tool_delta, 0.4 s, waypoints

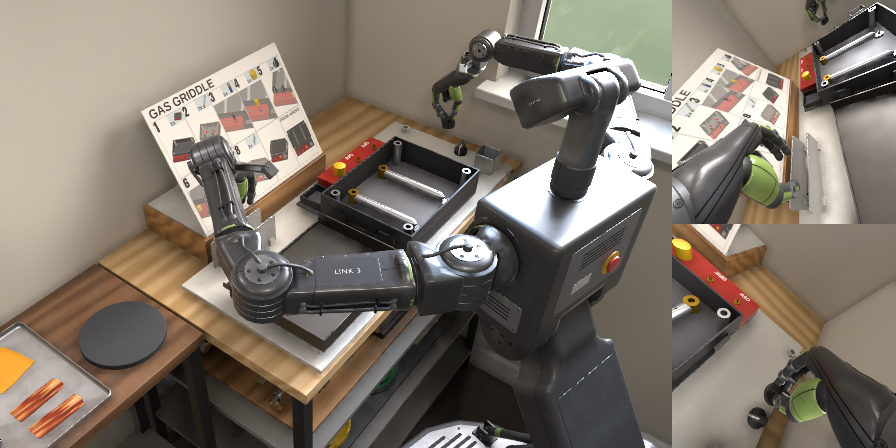R 320 924 1564, 17 98 -11, -82 20 54, 7, tips 15 36 124, 23 58 126, 6 58 125, -10 43 56, -22 42 51. L -176 873 1098, -2 100 2, -17 1 -98, 36, tips 15 -22 124, 24 -72 125, 6 -73 125, -10 -40 66, -22 -39 59. Base. Camera 1929, 1 64 77, 100 -2 0

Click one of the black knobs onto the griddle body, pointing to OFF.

R517481472500494467493t503519493i499489496m500491496r500500500l500500500 L500500500500500500501t500500500r500500499l500500499 B500500500
